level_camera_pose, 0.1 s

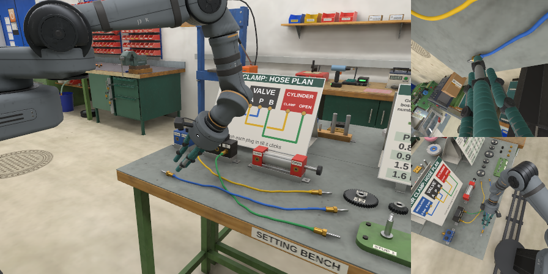R -78 373 798, -51 78 37, 63 63 -45, 26. Camera 1283, 0 34 94, 100 0 0
R481593450449578537563563455026

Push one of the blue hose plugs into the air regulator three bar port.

R479594450449578537563563455026
